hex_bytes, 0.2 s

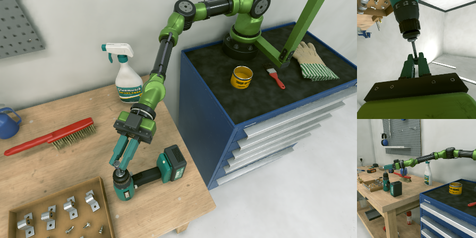R -134 454 188, -32 14 -94, 95 7 -32, 15. Camera 668, 1 82 57, 100 -2 0

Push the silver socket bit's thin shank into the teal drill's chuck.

7FE7FA7EC8067B9804FFF
